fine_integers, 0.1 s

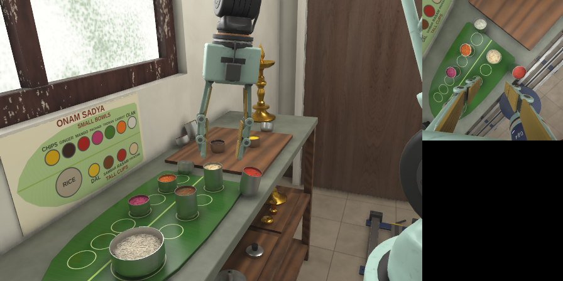R 484 -231 157, 10 11 -99, -85 -51 -14, 74. Base. Camera 147 457 456, 44 -83 -34, -89 -45 -5
48362,-23081,15665,-26039,14768,-473,7386,0,0,0

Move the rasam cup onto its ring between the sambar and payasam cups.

45486,-27351,15265,-25801,14635,-540,7386,-7,10,0
